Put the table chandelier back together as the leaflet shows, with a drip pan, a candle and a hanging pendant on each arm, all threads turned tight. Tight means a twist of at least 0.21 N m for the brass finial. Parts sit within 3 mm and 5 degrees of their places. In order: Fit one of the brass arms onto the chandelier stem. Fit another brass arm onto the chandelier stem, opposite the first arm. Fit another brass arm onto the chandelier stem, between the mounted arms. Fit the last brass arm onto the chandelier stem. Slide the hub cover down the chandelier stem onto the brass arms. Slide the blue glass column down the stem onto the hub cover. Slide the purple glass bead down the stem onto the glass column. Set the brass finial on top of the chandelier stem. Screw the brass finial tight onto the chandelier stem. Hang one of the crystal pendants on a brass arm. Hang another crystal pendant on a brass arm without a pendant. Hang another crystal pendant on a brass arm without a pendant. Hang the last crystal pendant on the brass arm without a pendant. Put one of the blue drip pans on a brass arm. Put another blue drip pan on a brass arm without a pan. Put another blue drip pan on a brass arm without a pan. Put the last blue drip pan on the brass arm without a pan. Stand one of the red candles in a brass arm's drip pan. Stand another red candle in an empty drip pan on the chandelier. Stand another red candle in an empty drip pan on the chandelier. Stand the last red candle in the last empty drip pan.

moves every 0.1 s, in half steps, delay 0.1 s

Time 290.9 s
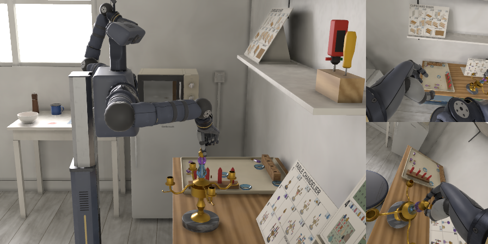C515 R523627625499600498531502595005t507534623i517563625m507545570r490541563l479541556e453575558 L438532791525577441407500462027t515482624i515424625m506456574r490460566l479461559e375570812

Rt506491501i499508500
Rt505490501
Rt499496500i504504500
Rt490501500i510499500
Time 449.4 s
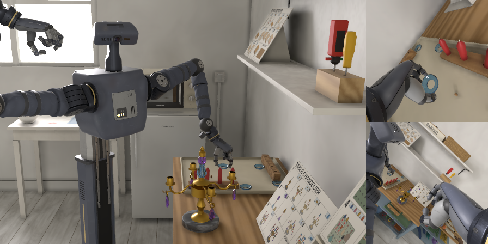C515 R395531587532594510590466527013t518527607i518567608m506543574r490540566l478539560e346571574 L555682740501600500409500542036t515490625i515420626m506456569r490459561l478460555e518568789

L499430407499528503500t500493500i501506499m500500499
L499448391499532503500t500495500m500500498l501500499
L498458385498532501500i500505500m500500499
L499458382497532499500
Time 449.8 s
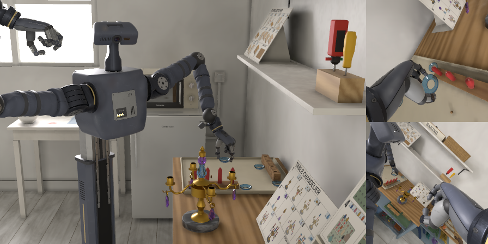C515 R395531586533594510590466527013t518527607i518567608m506543574r490540566l478539560e346571574 L555668719499600500420499560036t515489624i515421625m506456568r490459561l479460555e519559786

L500456384497532499500e542516465
L499458382498534501500e539540476
L500458384497532499500e526590497
L500458388497530499500i500504500m500500501l500500501
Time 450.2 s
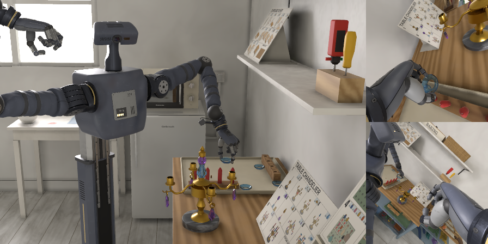C515 R395531586533594510590466527013t518527607i518567608m506543574r490540566l478539560e345571574 L554659693499600500437499578036t515489624i515421626m507456568r490459561l479460555e528564780

L500460393497530499500t500496500
L499462395498532501500r500500501e518684446
L496460390498534501500m500500501e530650406
L494458382499534498500e539610380
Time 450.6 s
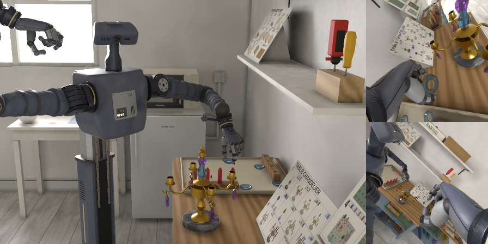C515 R395531587533594510590466527013t518527607i518567608m506543574r490540566l478539560e346571574 L554650670498600498457500590036t515490624i515421626m507456569r490459562l478460556e532601775

L493460380500532500500e540574370
L496460386500532500500
L496466395499530498500
L498480410497526499500
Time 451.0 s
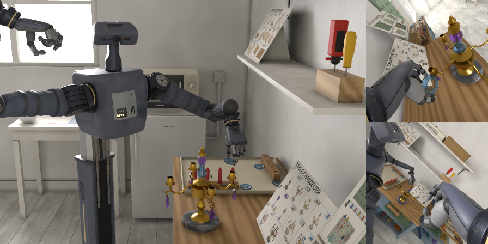C515 R395531586533594510590466527013t518527607i518567608m506543574r490540566l478539560e346571574 L552642644497600500481500598036t515490624i515421626m507456570r490459562l478460556e540619747

L498500430498520501500
L499520462
L500528488499502498500
L501518502
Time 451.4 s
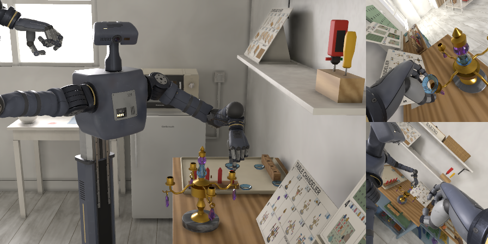C515 R395531586533594510590466527013t518527607i518567608m506543574r490540566l478539560e346571574 L552643631497600500493500600036t515490624i515421626m507456570r490459562l478460556e543621730

L499504503498500501500
hold
L500500500500500500500
hold
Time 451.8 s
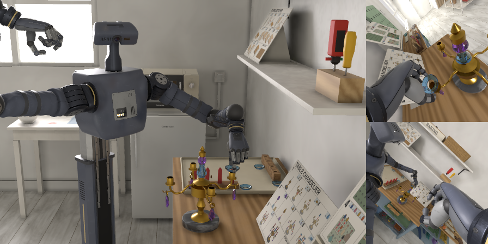C515 R395531586533594510590466527013t518527607i518567608m506543574r490540566l478539560e346571574 L552645632497600499493501600036t515490624i515421626m507456570r490459562l478460556e542622730

hold
hold
hold
L501506502501500502500
L501514502502500503500
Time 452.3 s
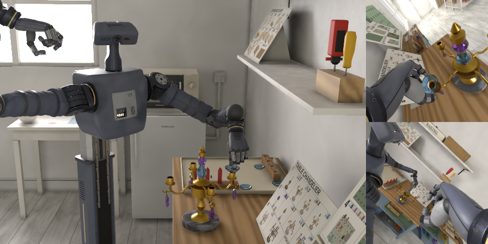C515 R395531586533594510590466527013t518527607i518567608m506543574r490540566l478539560e346571574 L552645632497600499493501600036t515490624i515421626m507456570r490459562l478460556e542622730

L501516502
L501512502
L500506500
L500502500
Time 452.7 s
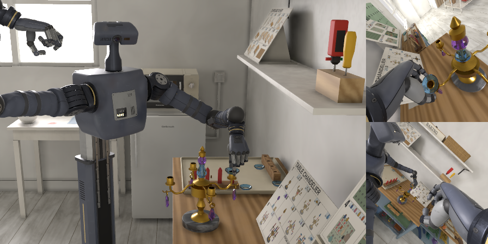C515 R395531586533594510590466527013t518527607i518567608m506543574r490540566l478539560e346571574 L552648632495600500493500600036t515490624i515421626m507456570r490459562l478460556e542623731

hold
hold
L500510500
L501520502
L501524502
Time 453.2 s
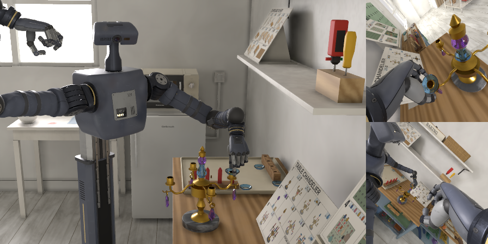C515 R395531586533594510590466527013t518527607i518567608m506543574r490540566l478539560e346571574 L552649632496600500493500600036t515490624i515421626m507456570r490459562l478460556e541624731

L500520500t500497500i501503500
L500512500t500499500i500501500
Lt500501500i500499500
Lt500502500i500498500
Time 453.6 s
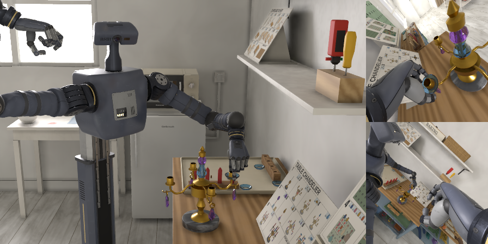C515 R395531586533594510590466527013t518527607i518567608m506543574r490540566l478539560e346571574 L552653632495600500493500600037t515490624i515420626m507456570r490459562l478460556e540625732

Lt500504500i500496500
Lt500505500i500495500
Lt500503500i500494500m500500502r500500502l500500502
Lm500500503l500501502
Lm500500504r500500502l501501503
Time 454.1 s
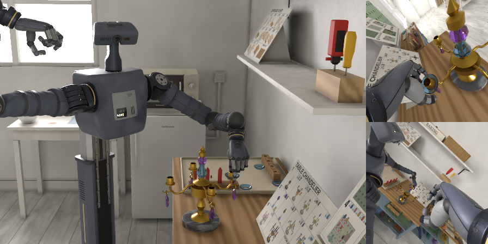C515 R395531586533594510590466527013t518527607i518567608m506543574r490540566l478539560e346571574 L552653632495600500493500600044t515495624i515415626m507456570r490459562l478460556e540625732

Lr500500502l500500501
Ll501500501
Ll500500501
Lr500501501
L500496500
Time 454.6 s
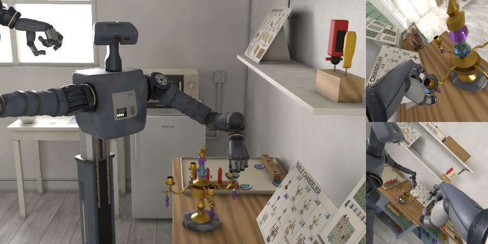C515 R395531586533594510590466527013t518527607i518567608m506543574r490540566l478539560e346571574 L552653632495600500493500600045t515495624i515413626m507456574r490459565l478461559e540625732

L500478500
L500456500
L503436510500504500500
L508432523500510500500
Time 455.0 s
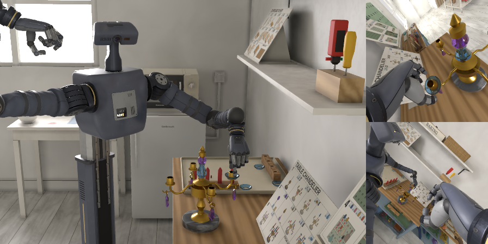C515 R395531586533594510590466527013t518527607i518567608m506543574r490540566l478539560e346571574 L552646632495600500494500600045t515495624i515413626m507456574r490460566l478461559e541623731

L516458546500518500500
L524496569500528500500i500499500
L532532587500534500500
L536554599500538500500t500501500
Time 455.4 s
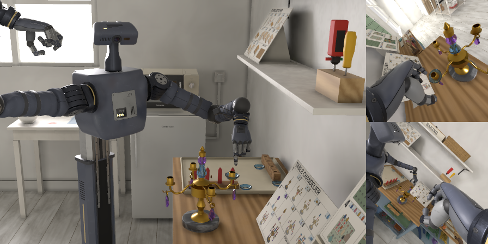C515 R395531586533594510590466527013t518527607i518567608m506543574r490540566l478539560e346571574 L557640644496600500511500599045t515495624i515412626m507456574r490460566l478461559e543618737

L537564603499540498500
L537566603499542498500i500499500
L538566602501542497500
L537566600501542497500
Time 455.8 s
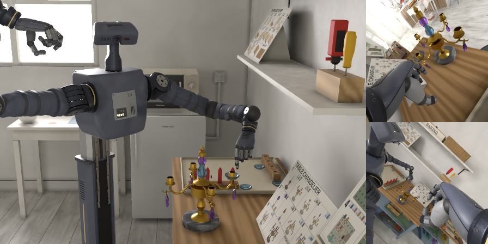C515 R395531586533594510590466527013t518527607i518567608m506543574r490540566l478539560e346571574 L565654667497600501540500592046t515495624i515411626m507456574r490460566l478461559e539617753

L536566601499542498500
L537566603499542498500t500501500i500499500
L538566602501542497500
L534570595501540497500
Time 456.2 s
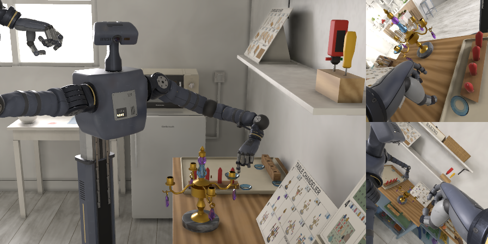C515 R395531586533594510590466527013t518527607i518567608m506543574r490540566l478539560e346571574 L573669690499600500567501574047t515496624i515411626m507456574r490460566l478461559e537616759

L526580572499530498500
L517584548502520499500
L509570525502512499500
L504548507
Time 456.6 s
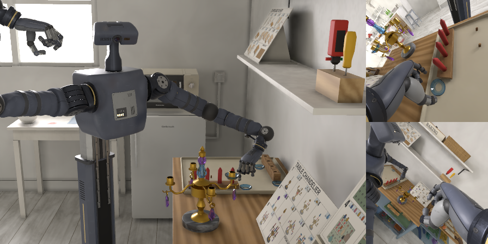C515 R395531586533594510590466527013t518527607i518567608m506543574r490540566l478539560e346571574 L578686704499600500580501560048t515496624i515410626m507456574r490460566l478461559e536620756

L500524500
hold
hold
hold
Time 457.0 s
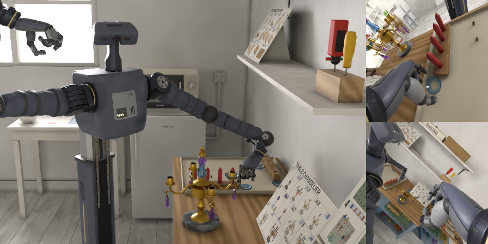C515 R395531586533594510590466527013t518527607i518567608m506543574r490540566l478539560e346571574 L578691704500600500581500559048t515496624i515410626m507456574r490460566l478461559e536622753

L500516500502500499500
L500532500
L500530500
L500520500
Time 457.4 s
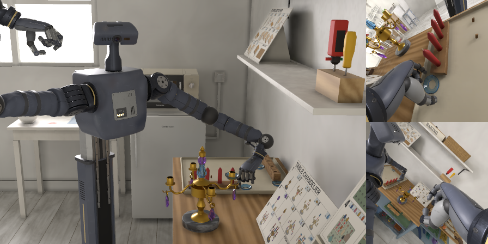C515 R395531586533594510590466527013t518527607i518567608m506543574r490540566l478539560e346571574 L579696704500600500581500559048t515496624i515410626m507456574r490460566l478461559e536624751

L500510500
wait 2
Lt500496500i500501499
Lt500495500i500509499
Li500509500
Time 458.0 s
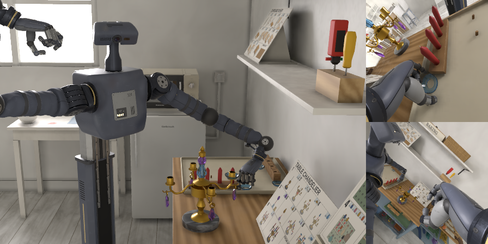C515 R395531586533594510590466527013t518527607i518567608m506543574r490540566l478539560e346571574 L579697704500600500581500559047t515496624i515411626m507456574r490460566l478461559e536624750

Lt500496500i500506500
Lt500496500i500503500
Lt500496500
Lt500499500i500503500
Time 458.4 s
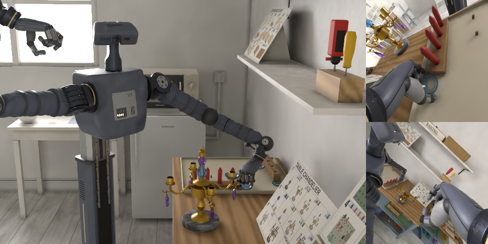C515 R395531586533594510590466527013t518527607i518567608m506543574r490540566l478539560e346571574 L579697704500600500581500559036t515489624i515420625m507456574r490460566l478461559e536624750

Lt501491499i501510499m500500499r500499498l501500499
Lt501484499i502518498m500500497r500500497l501500497
Lt501483498
Lt501486499i501514498m500500497r500500497
Lt501490499i501510499m500500497r500500497l501499498
Lt501493499i501507499m500500497l501499498
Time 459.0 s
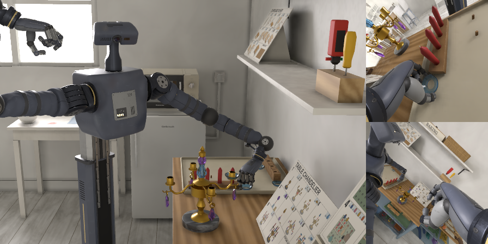C515 R395531586533594510590466527013t518527607i518567608m506543574r490540566l478539560e346571574 L579697704500600500581500559034t515488624i515422625m507456570r490460562l479461556e536624750

Lt500494500i500505500m500500497r500500497l500500498
Lt500496500i500504500m500500497r500499498l500499498
L500498500t500497500i500503500m500500499l500500499
L500480500i500503500m500500502r500499501l500500501
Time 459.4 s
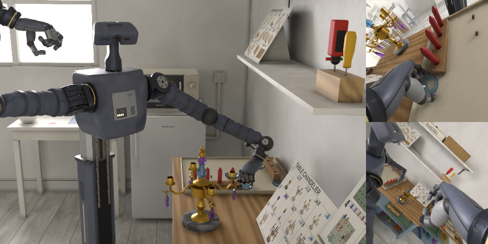C515 R395531586533594510590466527013t518527607i518567608m506543574r490540566l478539560e346571574 L579697704500600500581500559035t515489624i515421626m507456567r490460559l479460554e536624750

L500458500t500498500i500502500m500500503r500500503l500501502
L500428500m500500503l500501503
L500404500m500500503r500500503e507456537
L500388500l501500502
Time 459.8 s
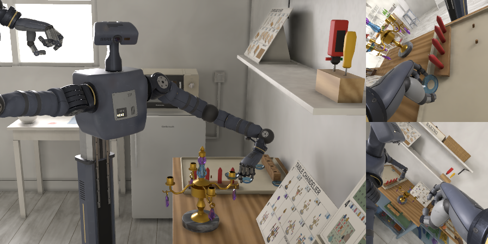C515 R395531586532594510590466527013t518527607i518567608m506543574r490540566l478539560e346571574 L579685704500600500581499559036t515489624i515421626m507456570r490459562l478461556e536621754

L498382497500498500500t500497500
L490382483500496500500t500496500i500503500
L485388465500494500500
L473408439501488502500m500500499r500500499l500500499
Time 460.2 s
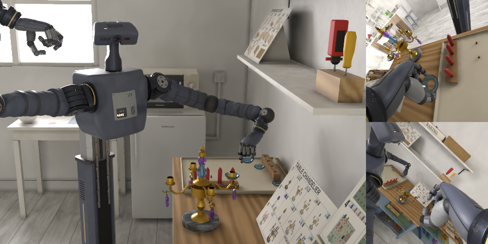C515 R395531586533594510590466527013t518527607i518567608m506543574r490540566l478539560e346571574 L577659702501600501580499560035t515489624i515421626m507456571r490459564l479461558e538611761

L462430416501484502500t500497500
L455454399498480501500t500498500
L453472391498478501500m500500501e513516461
L452480392501478502500r500500501l500500501
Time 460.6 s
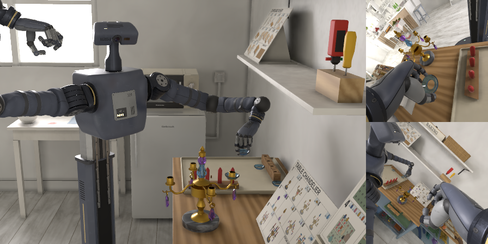C515 R395531586532594510590466527013t518527607i518567608m506543574r490540566l478539560e346571574 L568645680501600501570498572035t515489625i515421626m507456571r490459563l479461557e541611755

L451480390500478500500t500498500i501502500
L451482390500478500500
L451480390498478501500m500500501r500500501
L451480390498478501500t500496500i500503500
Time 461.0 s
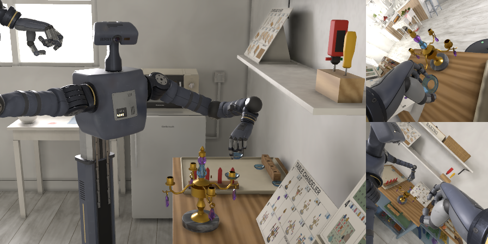C515 R395531586532594510590466527013t518527607i518567608m506543574r490540566l478539560e346571574 L558641658500600502558498581036t515489625i515421626m507456572r490459564l479461558e543615745

L451480390500478500500t500495500i500505499m500500499r500500499
L451480390500480500500t500494500m500500498l500500499
L452480389500478500500t500495500m500500497r500500498l500500498
L452482389499478498500t500496500
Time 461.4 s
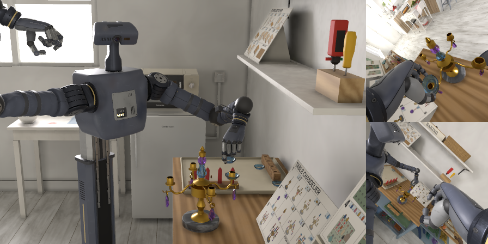C515 R395531586532594510590466527013t518527607i518567608m506543574r490540566l478539560e346571574 L546636631499600503542497591035t515489625i515421625m507456570r490459563l478461557e545618721

L451482390499478498500i500504500
L452480392500478500500t500497500i500503500
L452484394498480501500t500496500i500504500
L457500405498482501500t501495500
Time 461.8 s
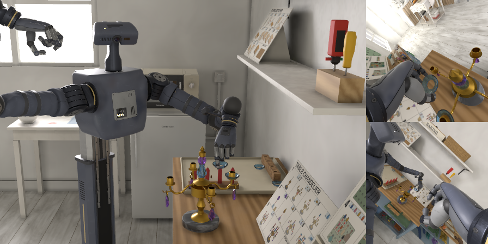C515 R395531586532594510590466527013t518527607i518567608m506543574r490540566l478539560e346571574 L536633609499600503529497596035t515489625i515421625m507456569r490459562l478461556e543617704

L464520422500484500500i501505500
L478538448499488498500r500499499
L490552474
L498552492t500496499
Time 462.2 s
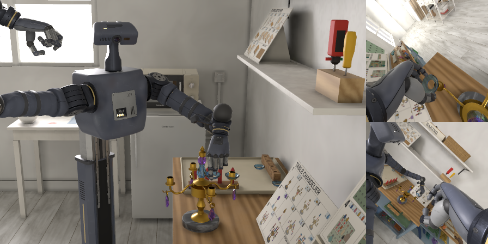C515 R395531586533594510590466527013t518527607i518567608m506543574r490540566l478539560e346571574 L529638594499600503519497598035t515489625i515421626m507456569r490459562l478461556e538617690

L501540502i500504499
L501522502
L501506502500498500500t500497500r500501501
Li500503500m500500501l501500501
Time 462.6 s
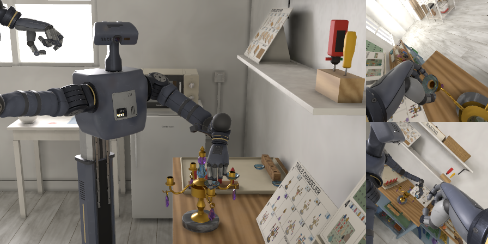C515 R395531586533594510590466527013t518527607i518567608m506543574r490540566l478539560e346571574 L529645594499600503519498598035t515489624i515421625m507456569r490459561l478461556e536621691

Lt500498500i500502500
Lm500500502r499500501
Lt500497500i500503500l500500501
L500500500t500496500
Li500504500
Lm500500499l500500499
L500506500t500497500
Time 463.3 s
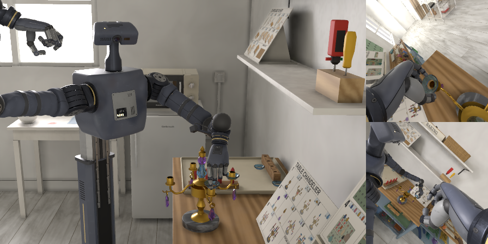C515 R395531586533594510590466527013t518527607i518567608m506543574r490540566l478539560e346571574 L529645594499600503518497598035t515489624i515421625m507456571r490459563l479461557e536621691

L500512500501500502500i501503500
L500514500t500498500l501500500
L500512500m500500501l501500501
Lr500500501
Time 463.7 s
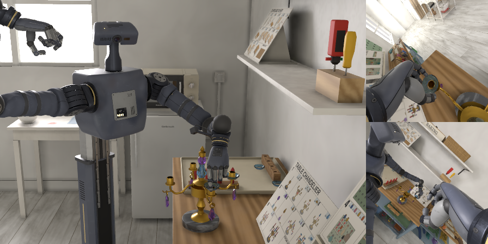C515 R395531586533594510590466527013t518527607i518567608m506543574r490540566l478539560e346571574 L529647594498600503518497598035t515489624i515421626m507456570r490459563l478461556e535622691

Lt500496500
hold
L500500500r500500499
Lm500500499l500500499
L500510500t500497500
L498518501501500502500
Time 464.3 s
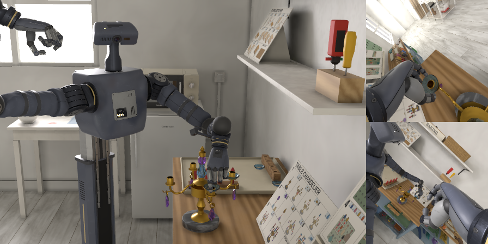C515 R395531586533594510590466527013t518527607i518567608m506543574r490540566l478539560e346571574 L529648593498600503518497598035t515489624i515421626m507456571r490459563l479461557e535622691

L499522503
L499520503t500498500i500502500
L500512500t500499500i500501500
Lt500501500i500499500
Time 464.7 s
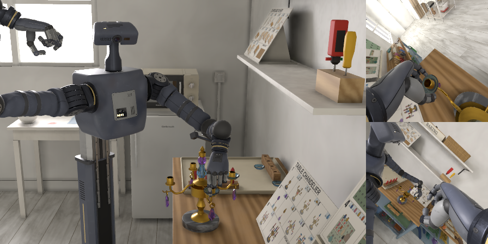C515 R395531586533594510590466527013t518527607i518567608m506543574r490540566l478539560e346571574 L529652594497600504518497598035t515489624i515421626m507456570r490459563l479461556e534624692

Lt500502500i500498500
Lt500504500i500496500
Lt500505500i500495500
L501500502t500503500i500493500m500500502r500500502l500500501
Li500495500m500500503l500500502
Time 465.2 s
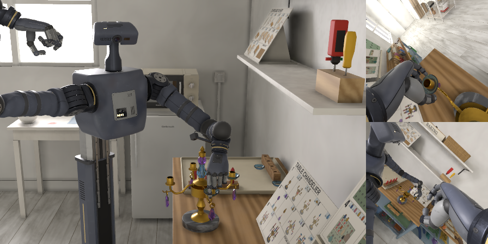C515 R395531586533594510590466527013t518527607i518567608m506543574r490540566l478539560e346571574 L529653594497600504518497598041t515493624i515417626m507456570r490459563l479461556e534624691

Lr500500502
Lm500500502r500500502l501500502
hold
hold
L500480500
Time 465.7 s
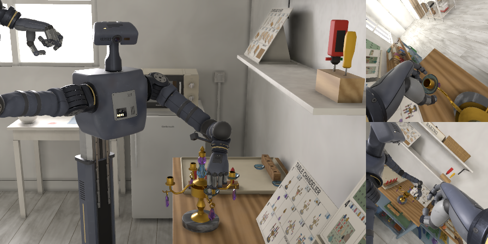C515 R395531586533594510590466527013t518527607i518567608m506543574r490540566l478539560e346571574 L529653594497600504518497598045t515494624i515412626m507456574r490460566l479461559e534624692

L501456502
L505434509498498501500e520468498
L513426520500496500500
L530440543500492500500
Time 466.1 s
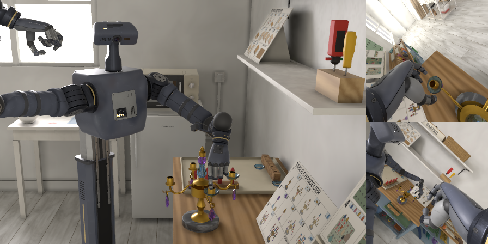C515 R395531586533594510590466527013t518527607i518567608m506543574r490540566l478539560e346571574 L530640596497600503517497599045t515494624i515412626m507456574r490460566l479461559e538619692

L547466563500486500500
L561496581500482500500
L569516592500480500500
L569526596500478500500
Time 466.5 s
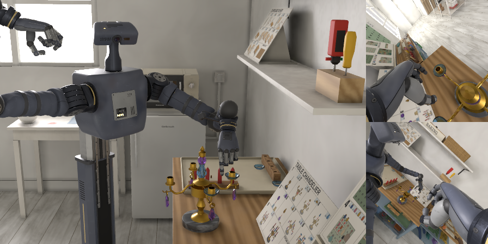C515 R395531586533594510590466527013t518527607i518567608m506543574r490540566l478539560e346571574 L541637610498600503506498600045t515494624i515412626m507456574r490460566l479461559e542618703

L569526596500478500500t500501500i500499500
L571526595500478500500
L570526594500478500500
L568526595500478500500
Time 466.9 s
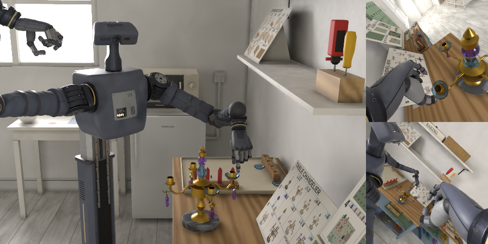C515 R395531586533594510590466527013t518527607i518567608m506543574r490540566l478539560e346571574 L557642631497600501488498599046t515495624i515411626m507456574r490460566l479461559e544620725

L569526596499478498500
L571526595499478498500
L570526594502478499500
L570526594502478499500
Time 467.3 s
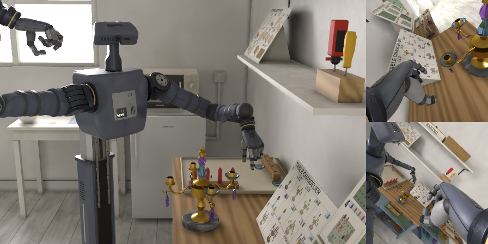C515 R395531586533594510590466527013t518527607i518567608m506543574r490540566l478539560e346571574 L572648652498600500472499596046t515495624i515411626m507456574r490460566l479461559e541618746

L570526594499478498500t500501500i500499500
L569526596499478498500
L569526596502478499500
L570526594502478499500
